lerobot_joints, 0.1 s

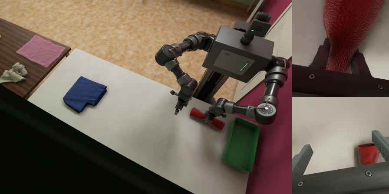R joints 109 27 -117 109 -68 11 79, 502 -210 166, 0 0 -100, -100 0 0, 110. L joints 91 1 -117 101 -63 -2 98, 432 33 30, -3 0 -100, 100 0 -3, 35. Torso joints 745. Base. Camera 1048 -227 1272, -41 -20 -89, -45 90 1
{"right_j1.pos": 109.2, "right_j2.pos": 27.4, "right_j3.pos": -117.0, "right_j4.pos": 108.8, "right_j5.pos": -67.8, "right_j6.pos": 10.8, "right_j7.pos": 79.4, "right_grip.pos": 100, "left_j1.pos": 91.2, "left_j2.pos": 1.1, "left_j3.pos": -117.4, "left_j4.pos": 100.5, "left_j5.pos": -62.7, "left_j6.pos": -1.8, "left_j7.pos": 98.0, "left_grip.pos": 32, "t1.pos": 744.5, "forward.pos": 0.0, "left.pos": 0.0, "turn_left.pos": 0.0}

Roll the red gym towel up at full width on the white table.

{"right_j1.pos": 109.2, "right_j2.pos": 27.4, "right_j3.pos": -117.0, "right_j4.pos": 108.7, "right_j5.pos": -67.8, "right_j6.pos": 10.8, "right_j7.pos": 79.4, "right_grip.pos": 100, "left_j1.pos": 93.3, "left_j2.pos": 1.6, "left_j3.pos": -116.2, "left_j4.pos": 99.2, "left_j5.pos": -63.6, "left_j6.pos": 1.1, "left_j7.pos": 96.5, "left_grip.pos": 31, "t1.pos": 744.5, "forward.pos": 0.0, "left.pos": 0.0, "turn_left.pos": 0.0}
